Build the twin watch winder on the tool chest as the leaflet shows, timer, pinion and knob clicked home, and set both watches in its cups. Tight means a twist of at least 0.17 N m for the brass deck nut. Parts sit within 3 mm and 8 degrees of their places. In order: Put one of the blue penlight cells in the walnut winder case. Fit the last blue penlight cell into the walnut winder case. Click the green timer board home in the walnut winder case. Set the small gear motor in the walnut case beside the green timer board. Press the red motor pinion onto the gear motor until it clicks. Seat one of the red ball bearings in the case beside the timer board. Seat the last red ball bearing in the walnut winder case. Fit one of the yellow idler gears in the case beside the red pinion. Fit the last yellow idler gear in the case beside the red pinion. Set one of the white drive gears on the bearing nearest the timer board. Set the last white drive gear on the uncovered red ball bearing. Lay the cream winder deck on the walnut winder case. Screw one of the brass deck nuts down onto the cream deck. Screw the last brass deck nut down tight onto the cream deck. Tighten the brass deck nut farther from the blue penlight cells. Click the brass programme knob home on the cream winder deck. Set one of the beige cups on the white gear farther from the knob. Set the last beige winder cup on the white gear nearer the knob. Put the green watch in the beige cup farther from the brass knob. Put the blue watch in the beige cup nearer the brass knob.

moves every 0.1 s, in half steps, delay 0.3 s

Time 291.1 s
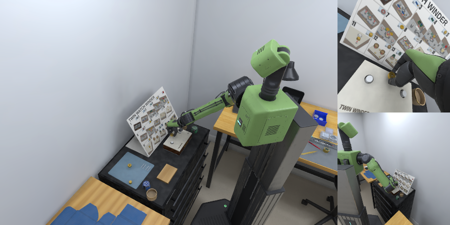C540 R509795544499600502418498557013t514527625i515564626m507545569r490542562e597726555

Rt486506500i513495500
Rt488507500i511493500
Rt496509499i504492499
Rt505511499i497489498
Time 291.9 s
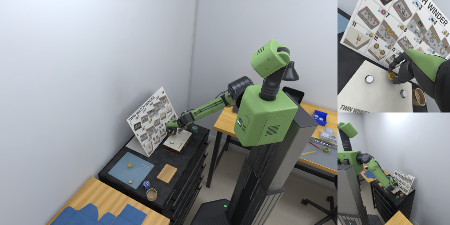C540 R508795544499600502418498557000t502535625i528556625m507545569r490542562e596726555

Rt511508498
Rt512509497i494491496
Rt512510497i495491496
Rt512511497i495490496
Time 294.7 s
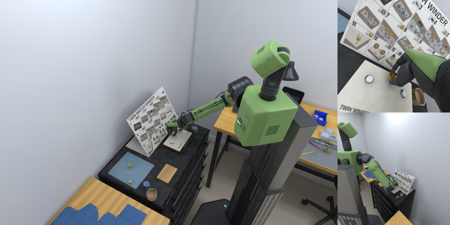C540 R508795544499600502418498557009t511529625i518562626m507545569r490542562e596726555

Rt500496500i501505500
Rt495498500i506502500
Rt489502500i511498500
Rt486506500i513494500
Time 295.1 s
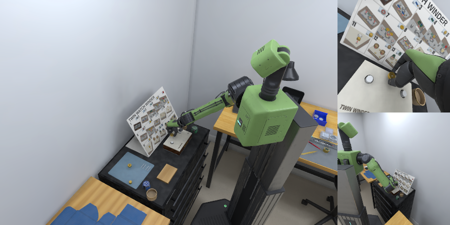C540 R508795544499600502418498557014t515526625i516565626m507545569r490542562e597726555

Rt490508500i509493500
Rt497509500i502491499
Rt506512499i496489497
Rt510513498i493487496
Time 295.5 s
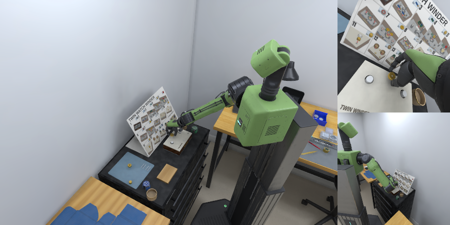C540 R508795544499600502418498557011t502528625i529563626m507545569r490542562e596726555

Rt511508499i494491497
Rt511507499i495492497
Rt511507499i495492497
Rt511509498i494492496
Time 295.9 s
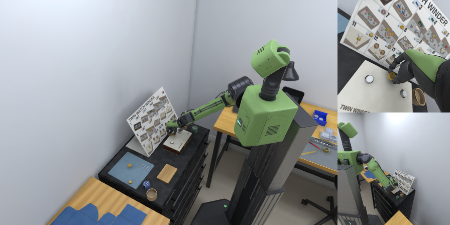C540 R508795544499600502418498557001t502535625i528556625m507545569r490542562e596726555

Rt512509497
Rt512511497i494491496
Rt511512496i495490496
Rt510513496i496489496
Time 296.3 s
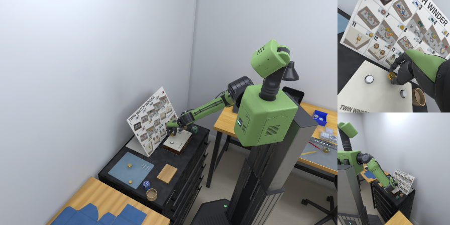C540 R508795544499600502418498557006t506531625i524559626m507545569r490542562e596726555

hold
Rt503500500i498501500
Rt501497500i498505500
Rt501496500i499505500
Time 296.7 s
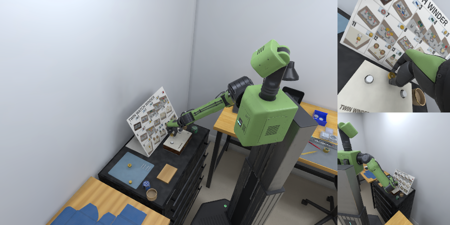C540 R508795544499600502418498557010t513528625i517561626m507545569r490542562e596726555

Rt497498500i503503500
Rt491501500i509500500
Rt486505500i513496500
Rt487507500i512493500
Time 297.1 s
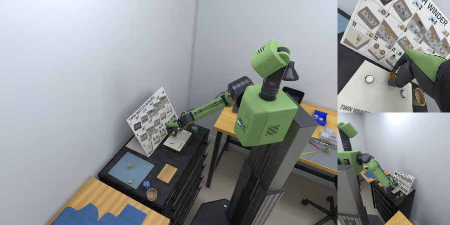C540 R508795544499600502418498557016t514525625i516566626m507545569r490542562e596726555

Rt495508499i506492499
Rt503511499i498490498
Rt509513499i493488497
Rt512508500
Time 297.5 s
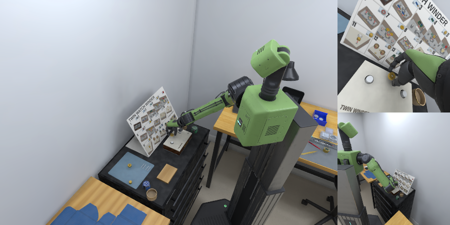C540 R508795544499600502418498557009t500529625i530561626m507545569r490542562e596726555

hold
Rt511507499
Rt511508498i495491496
Rt512509498i494491496
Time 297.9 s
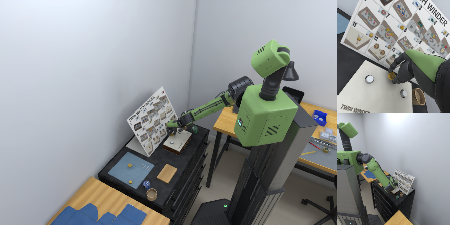C540 R508795544499600502418498557002t502534625i527557626m507545569r490542562e596726555

Rt512509497i493491496
Rt512511497
Rt511512496i495489496
Rt511513496
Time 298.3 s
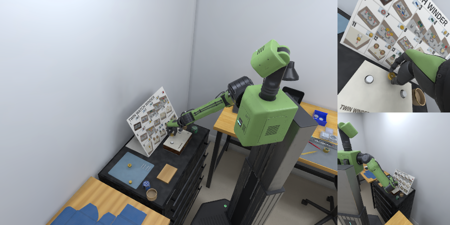C540 R508795544499600502418498557007t507531625i523560626m507545569r490542562e596726555

Rt505500500i496501500
R499500498t503498500i499503500
Rt501496500i499505500
Rt499497499i502504499
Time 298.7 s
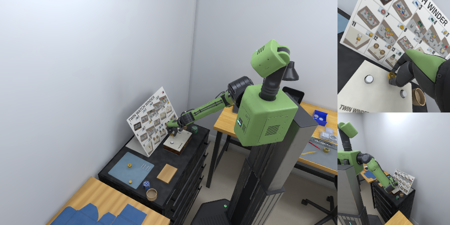C540 R508795544499600502418498557010t513528625i516562626m507545569r490542562e596726555

Rt493499500i507501500
Rt488503500i512497500
Rt486507500i513494500
Rt491508500i508493500
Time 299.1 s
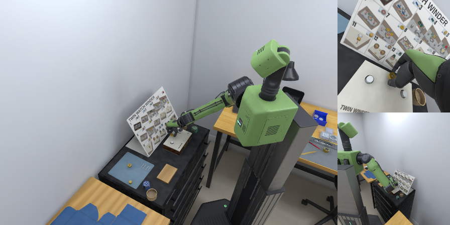C540 R508795544499600502418498557016t514525625i517566626m507545569r490542562e596727555

Rt500510500i501491499
Rt508512499i495488497
Rt511513498i493487496
Rt511508499i494492497
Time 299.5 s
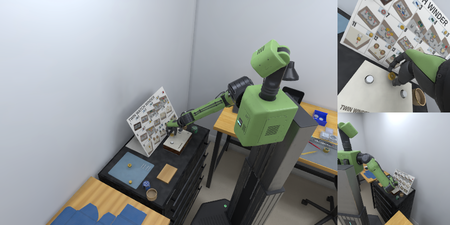C540 R508795544499600502418498557007t499531625i530560626m507545569r490542562e596727555

Rt511507499
Ri495492497
Rt511509498i495492496
Rt512510497i495491496
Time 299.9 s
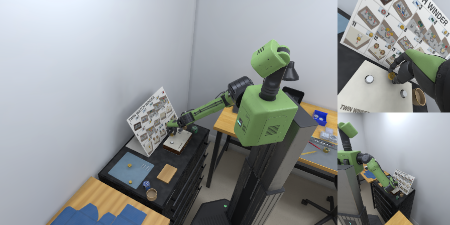C540 R508795544499600502418498557002t503534625i527557626m507545569r490542562e596727555

Rt512511497i494491496
Rt512512496i495490496
Ri496489496
Rt509514496
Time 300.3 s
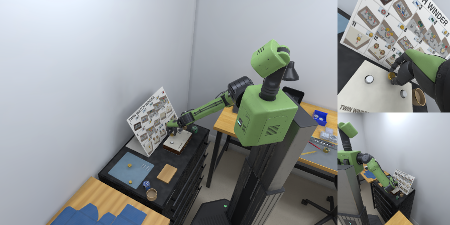C540 R508795544499600502418498557007t508530625i522560626m507545569r490542562e596727555

Rt503499500i498502500
Rt502497500i499505500
Rt500496500i499505500
Rt496498500i504503500
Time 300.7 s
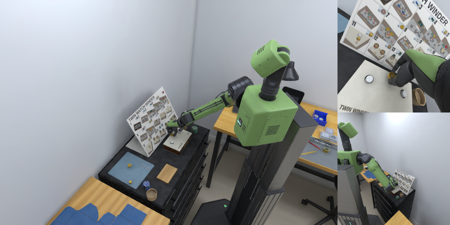C540 R508795544499600502418498557010t514528625i516562626m507545569r490542562e596727555

Rt490502500i510499500
Rt486506500i513495500
Rt488507500i511493500
Rt496509499i504492499
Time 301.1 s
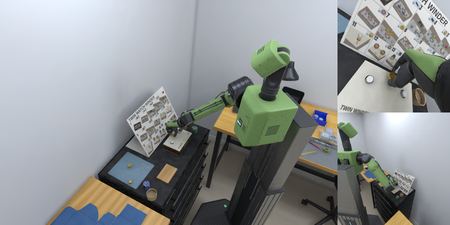C540 R508795544499600502418498557016t510525625i520566626m507545569r490542562e596727555

Rt505511499i497489498
Rt510513498i493487496
Rt511508499i494491497
Rt511507499
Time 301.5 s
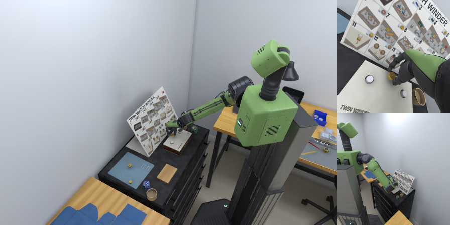C540 R508795544499600502418498557002t501534625i529557625m507545569r490542562e596727555

Ri495492497
Rt511508498i495492496
Rt512509498i494492496
Rt512510497i494491496
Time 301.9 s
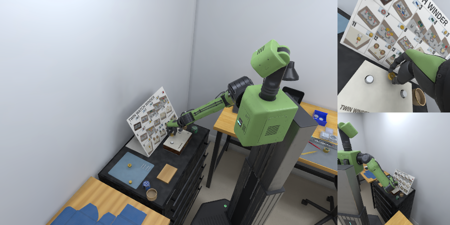C540 R508795544499600502418498557003t503533625i526557626m507545569r490542562e596727555

Rt512511497i494490496
Rt511513496i496489496
Rt510513496
Rt504500500i498501500
